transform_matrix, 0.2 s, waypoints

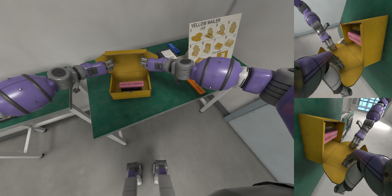R 616 -59 942, 93 11 -34, -12 99 0, 66, tips 15 5 125, 21 85 125, 4 86 125, -12 85 121. L 608 200 941, 94 -6 -34, 6 100 0, 65, tips 15 -3 124, 21 -83 125, 4 -84 125, -12 -86 122. Base. Head -4 59. Camera 147 -5 1315, 52 -4 -86, -7 -100 0
right matrix: -0.342 -0.122 0.932 0.616 -0.043 0.993 0.114 -0.059 -0.939 -0.001 -0.345 0.942; gripper: 0.066; thumb: 0.015 0.005 0.125; index: 0.021 0.085 0.125; middle: 0.004 0.086 0.125; ring: -0.012 0.085 0.121
left matrix: -0.341 0.063 0.938 0.608 0.021 0.998 -0.059 0.200 -0.940 -0.001 -0.342 0.941; gripper: 0.065; thumb: 0.015 -0.003 0.124; index: 0.021 -0.083 0.125; middle: 0.004 -0.084 0.125; ring: -0.012 -0.086 0.122
base: 0.000 0.000 0.000
head: -0.069 1.028

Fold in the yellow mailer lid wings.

right matrix: -0.345 0.009 0.939 0.600 0.002 1.000 -0.009 -0.052 -0.939 -0.001 -0.345 0.942; gripper: 0.023; thumb: 0.017 0.035 0.121; index: 0.021 0.067 0.124; middle: 0.004 0.073 0.124; ring: -0.012 0.077 0.121
left matrix: -0.341 -0.077 0.937 0.593 -0.027 0.997 0.072 0.194 -0.940 -0.001 -0.342 0.941; gripper: 0.046; thumb: 0.015 -0.021 0.124; index: 0.021 -0.074 0.124; middle: 0.004 -0.079 0.125; ring: -0.012 -0.077 0.122
